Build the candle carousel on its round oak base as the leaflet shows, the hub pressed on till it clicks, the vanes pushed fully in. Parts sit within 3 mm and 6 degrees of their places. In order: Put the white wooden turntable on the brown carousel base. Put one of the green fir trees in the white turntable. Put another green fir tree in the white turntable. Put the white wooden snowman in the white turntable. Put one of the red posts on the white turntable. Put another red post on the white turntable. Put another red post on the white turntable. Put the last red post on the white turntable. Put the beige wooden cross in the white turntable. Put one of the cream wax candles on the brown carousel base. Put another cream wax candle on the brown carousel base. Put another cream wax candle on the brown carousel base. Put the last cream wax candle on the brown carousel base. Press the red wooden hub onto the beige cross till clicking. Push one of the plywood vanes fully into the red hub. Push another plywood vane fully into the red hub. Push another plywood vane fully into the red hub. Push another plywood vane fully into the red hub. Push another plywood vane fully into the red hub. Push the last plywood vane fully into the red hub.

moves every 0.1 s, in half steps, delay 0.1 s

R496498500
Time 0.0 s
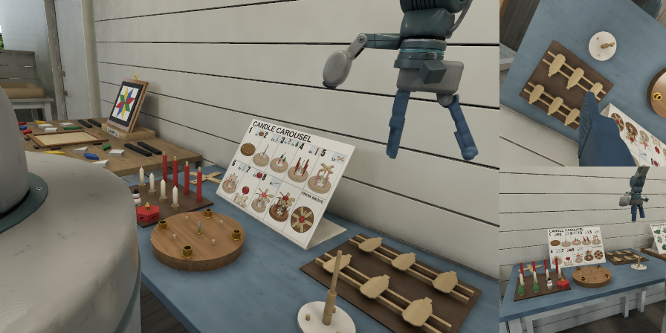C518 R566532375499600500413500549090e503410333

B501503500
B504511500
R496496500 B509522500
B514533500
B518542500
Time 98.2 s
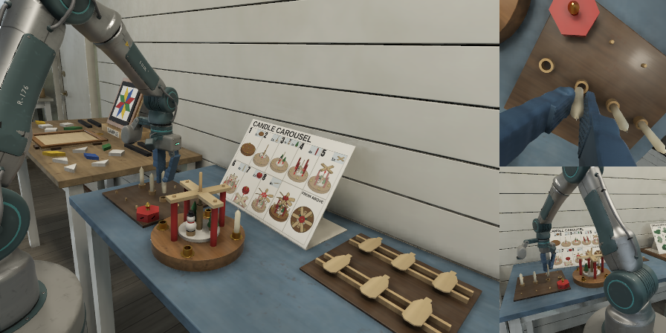C518 R440590474500600501410500544012e411474400

R613478432498430500500
R615482428498426498500
R613484428498428498500
R599488426498436498500
R577496427498450498500
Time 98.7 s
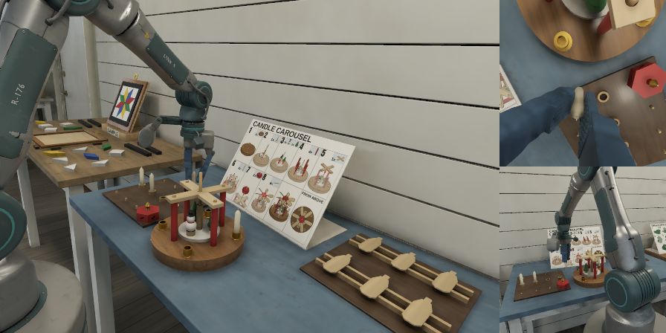C518 R469584456498600500402498480012e421472390

R545504436500470496500
R518508449500486496500
R501506468498496498500
hold
hold
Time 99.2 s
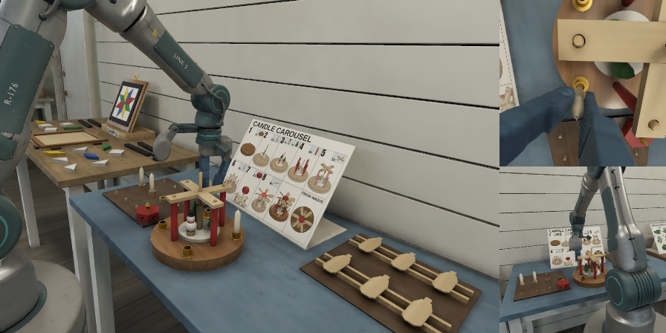C518 R477585444500600501408500462012e422471386

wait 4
R498498500
hold
hold
R496508500
R496518500
R496520500
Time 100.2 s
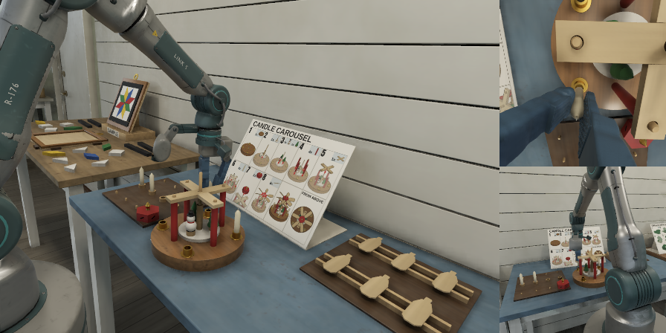C518 R477586444500600500408499462012e422471386

R498514500
R498512500
R498512498
R498516498
R500518498
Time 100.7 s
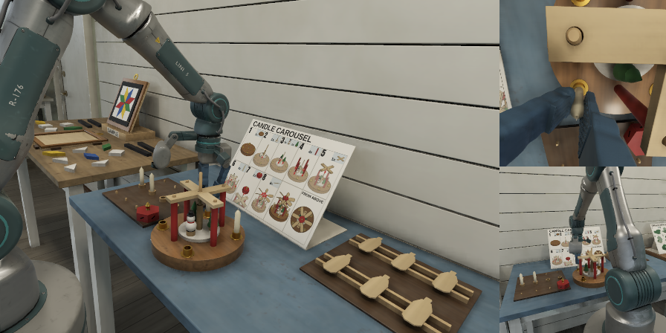C518 R477591444499600500408499462012e424472388

hold
R498504500
hold
hold
R498500500502500500516
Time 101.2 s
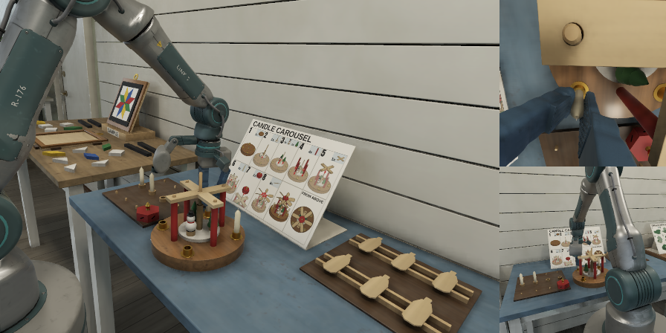C518 R477593444500600500408500462012e425473389

hold
hold
R498498498500500500500
R496482496
R492456496
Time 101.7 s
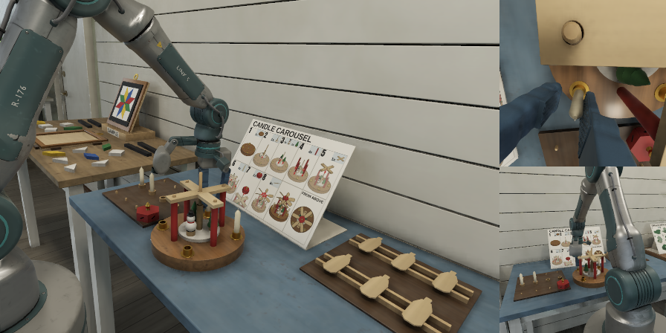C518 R477593444500600500408500462028e425473389

R492426508500500500504
R495406528
R478418555500510500500
R443456576500528500500
R409490585500542500500
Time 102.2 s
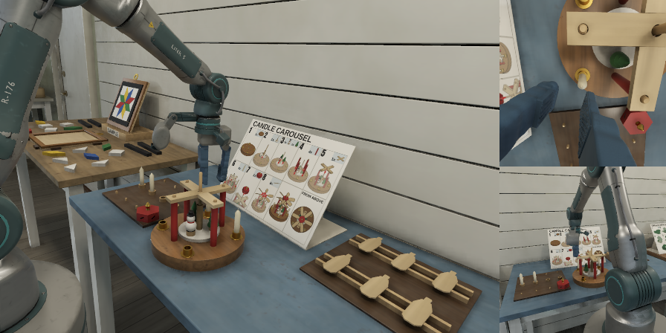C518 R475577449500600500407500464032e420470385

R393506584500550500500
R387508580500554502500
R385510578502556502500
R385510578502554502500
R385510578502554500500
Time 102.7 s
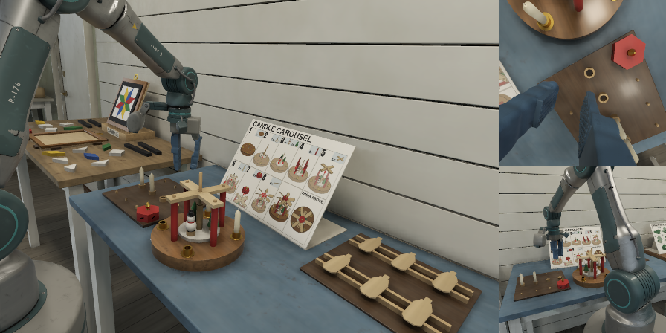C518 R448578472500600499401500510032e411472396

R391512576502552502500
R399514568502548502500
R422520551502538502500
R453532530502522502500
R480532511502510502500
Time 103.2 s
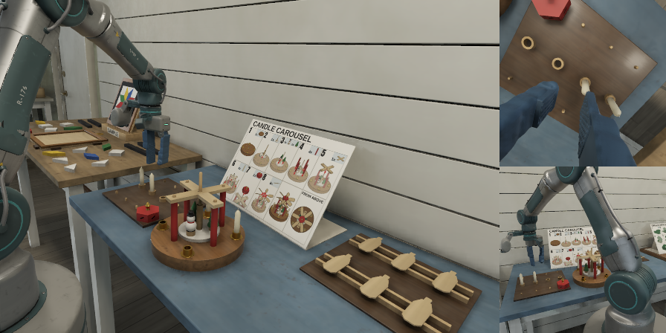C518 R425582488500600499412501548032e405476406

hold
hold
hold
hold
hold
